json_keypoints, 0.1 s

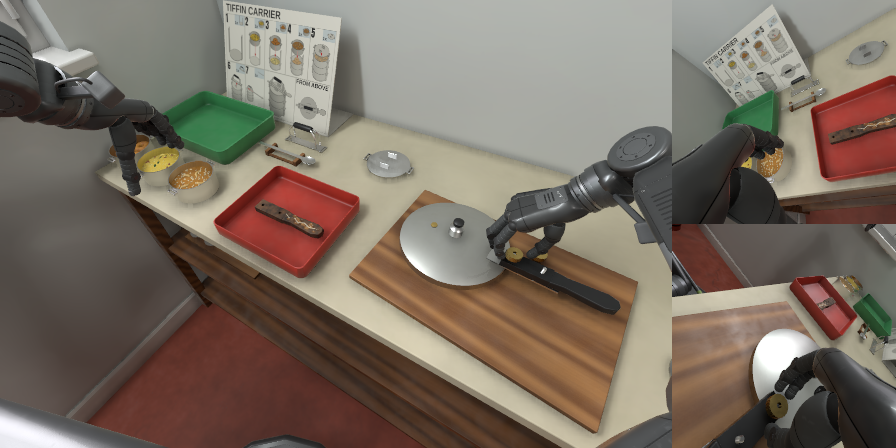R 533 -406 872, 1 -1 -100, -3 100 -1, 35, tips 15 22 124, 24 72 125, 6 72 126, -10 40 66, -21 39 59. L 466 192 1051, 0 0 -100, -100 0 0, 96, tips 15 12 123, 21 -106 124, 4 -106 125, -13 -107 122, -28 -104 102. Base. Camera 118 -206 1368, 64 20 -75, 23 -97 -7
{"right": {"points": [532.0, -404.9, 992.3, 533.8, -433.1, 872.4, 532.1, -378.0, 872.1], "thumb": [14.9, 21.6, 123.9], "index": [23.9, 71.7, 125.2], "middle": [5.9, 71.6, 125.6], "ring": [-9.6, 40.2, 66.0], "little": [-21.4, 38.9, 59.4]}, "left": {"points": [466.7, 191.5, 1171.3, 408.5, 191.8, 1051.4, 524.5, 191.9, 1051.3], "thumb": [15.1, 12.0, 123.1], "index": [21.1, -105.7, 124.2], "middle": [4.0, -106.2, 125.3], "ring": [-12.5, -106.9, 121.6], "little": [-28.1, -104.4, 102.2]}, "base": [0.0, 0.0, 0.000]}

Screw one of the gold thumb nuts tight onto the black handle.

{"right": {"points": [533.3, -403.8, 989.5, 543.4, -430.0, 869.6, 523.0, -378.7, 869.4], "thumb": [15.1, 22.1, 123.9], "index": [23.8, 71.7, 125.1], "middle": [5.8, 71.6, 125.6], "little": [-21.1, 38.9, 59.0]}, "left": {"points": [467.4, 192.3, 1170.9, 409.1, 192.2, 1051.1, 525.1, 192.4, 1050.8]}, "base": [0.0, -0.1, 0.000]}
